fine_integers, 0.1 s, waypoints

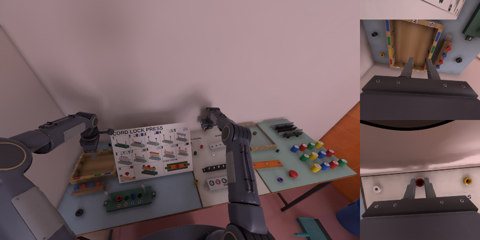R 742 -344 37, 34 0 -94, 0 -100 0, 21. L 545 352 158, -3 21 -98, -99 -12 0, 32. Base. Camera 59 -16 736, 75 -14 -64, -18 -98 0
74220,-34351,3699,30911,-9,5441,2093,54531,35152,15840,-22383,19892,2365,3171,0,0,0

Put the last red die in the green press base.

72691,-32160,7548,30934,65,5373,0,54483,35180,15858,-22419,19842,2455,3171,91,37,-5
